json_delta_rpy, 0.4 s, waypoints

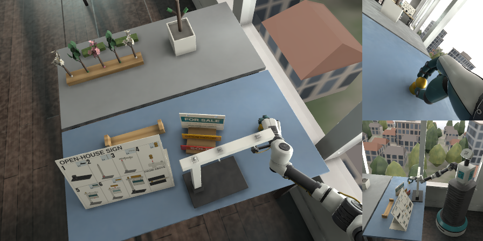R 467 -687 795, 25 -39 -89, 47 -75 47, 23, tips 15 27 124, 24 65 125, 6 66 124, -10 40 62, -21 39 56. Base. Camera 470 -88 1891, 30 -36 -88, -87 -48 -9

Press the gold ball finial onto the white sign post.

{"arm": {"position": {"x": 0.3, "y": -0.7, "z": 15.9}, "grip": 0.09, "thumb": {"thumb_x": 1.8, "thumb_y": 17.5, "thumb_z": -4.8}, "index": {"index_x": -2.2, "index_y": -10.1, "index_z": -2.9}, "middle": {"middle_x": -0.1, "middle_y": -8.9, "middle_z": -2.8}, "ring": {"ring_x": 0.1, "ring_y": 0.5, "ring_z": -4.2}, "little": {"little_x": 0.7, "little_y": 1.0, "little_z": -2.8}}, "base": {"forward": 0.1, "left": -0.1, "turn_left": 0.0}}
